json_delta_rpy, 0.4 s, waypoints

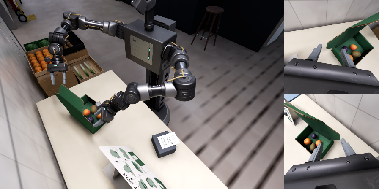R 681 -234 244, 50 55 -67, 75 -66 1, 60. L 688 157 216, 56 -49 -67, -66 -75 0, 61. Base. Camera 849 628 921, -50 -43 -75, -66 75 1

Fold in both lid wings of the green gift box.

{"right": {"position": {"x": 56.4, "y": 25.5, "z": -59.7}, "rotation": {"roll": 0.8, "pitch": 0.7, "yaw": -0.1}}, "left": {"position": {"x": 27.3, "y": -19.2, "z": -30.0}, "rotation": {"roll": 0.0, "pitch": 0.0, "yaw": -0.5}}}
